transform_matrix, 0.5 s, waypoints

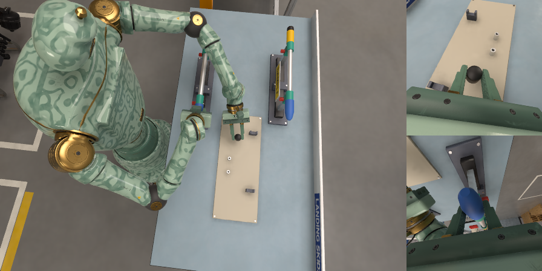R 395 20 1031, 1 65 -76, -100 1 0, 35. L 574 -43 927, 22 -73 -65, -97 -12 -19, 29. Base. Camera 452 -340 1933, -3 27 -96, 99 10 0
right matrix: -0.009 -1.000 0.006 0.395 -0.764 0.011 0.645 0.020 -0.645 0.001 -0.764 1.031; gripper: 0.035
left matrix: -0.061 -0.973 0.222 0.574 -0.672 -0.124 -0.730 -0.043 0.738 -0.194 -0.646 0.927; gripper: 0.029
base: 0.000 0.000 0.000

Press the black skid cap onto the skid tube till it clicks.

right matrix: 0.001 -1.000 0.004 0.395 -0.760 0.002 0.650 0.022 -0.650 -0.004 -0.760 1.031; gripper: 0.000
left matrix: -0.698 -0.676 0.237 0.556 -0.632 0.427 -0.647 0.085 0.336 -0.601 -0.725 0.974; gripper: 0.019
base: 0.000 0.000 -0.001
